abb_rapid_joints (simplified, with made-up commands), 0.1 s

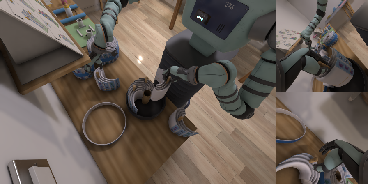R joints 44 54 -46 100 62 -83 79, 539 -250 887, -6 0 -100, 100 -7 -6, 40, tips 12 13 104, 20 66 105, 6 66 105. L joints 20 24 -21 138 86 -106 20, 328 53 973, 10 -17 -98, -30 93 -20, 4, tips 12 -30 105, 20 -45 106, 5 -48 105. Torso joints 285. Base. Camera 651 187 1424, -34 -33 -88, -78 63 6
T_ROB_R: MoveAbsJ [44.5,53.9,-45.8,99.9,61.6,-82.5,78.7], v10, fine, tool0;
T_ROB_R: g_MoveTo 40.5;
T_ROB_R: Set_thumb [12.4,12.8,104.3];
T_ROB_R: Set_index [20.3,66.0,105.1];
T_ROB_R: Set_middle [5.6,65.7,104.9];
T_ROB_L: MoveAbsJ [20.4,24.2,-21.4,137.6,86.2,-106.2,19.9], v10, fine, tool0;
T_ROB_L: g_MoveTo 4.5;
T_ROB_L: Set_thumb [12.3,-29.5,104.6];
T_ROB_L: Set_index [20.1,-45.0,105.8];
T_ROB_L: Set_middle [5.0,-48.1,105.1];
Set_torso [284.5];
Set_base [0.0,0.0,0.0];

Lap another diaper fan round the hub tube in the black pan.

T_ROB_R: g_MoveTo 40.4;
T_ROB_R: Set_thumb [12.6,12.7,104.2];
T_ROB_R: Set_index [20.3,65.9,105.1];
T_ROB_R: Set_middle [5.6,66.3,105.4];
T_ROB_L: MoveAbsJ [16.8,22.7,-21.5,137.9,81.5,-104.1,17.0], v150, fine, tool0;
T_ROB_L: g_MoveTo 0.0;
T_ROB_L: Set_thumb [15.4,-39.9,101.6];
T_ROB_L: Set_index [18.4,-38.4,103.3];
T_ROB_L: Set_middle [4.7,-44.8,102.7];
